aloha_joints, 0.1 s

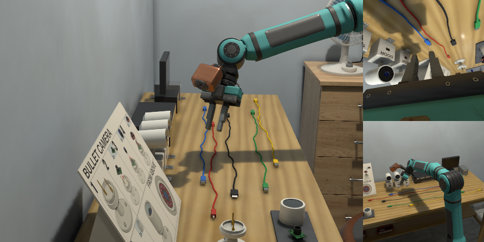R joints -31 8 99 32 58 -72, 633 464 131, 1 54 -84, -100 2 0, 24. Base. Camera 117 1820 617, 40 -86 -31, -91 -42 1
[-0.544, 0.136, 1.736, 0.563, 1.016, -1.254, 0.21, 0.000, 0.000, 0.000]

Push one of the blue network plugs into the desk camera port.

[-0.547, 0.205, 1.698, 0.685, 1.077, -1.467, 0.21, 0.000, 0.000, 0.000]
